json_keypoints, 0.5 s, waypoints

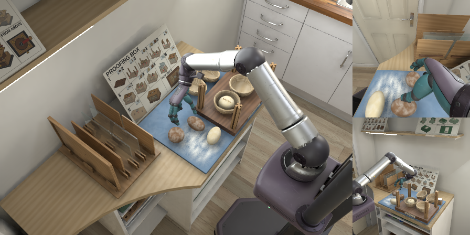R 550 59 135, -55 13 -83, 22 98 0, 82, tips 15 -1 124, 23 95 125, 6 95 125, -10 41 66, -21 40 59. Base. Camera 37 675 1283, 39 -42 -82, -74 -67 -1
{"arm": {"points": [615.3, 43.8, 234.6, 538.7, 9.6, 135.0, 561.1, 108.6, 135.5], "thumb": [14.9, -1.4, 124.4], "index": [23.2, 95.1, 125.2], "middle": [6.0, 95.2, 124.9], "ring": [-9.8, 40.5, 65.8], "little": [-21.2, 39.6, 59.0]}, "base": [0.0, 0.0, 0.000]}

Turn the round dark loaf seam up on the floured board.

{"arm": {"points": [661.3, 88.4, 182.0, 575.1, 54.5, 90.3, 595.7, 154.2, 90.7], "thumb": [14.9, -1.6, 124.4], "middle": [6.1, 95.3, 124.9], "ring": [-9.8, 40.4, 65.2], "little": [-21.8, 39.7, 59.0]}, "base": [-0.1, -0.1, 0.000]}
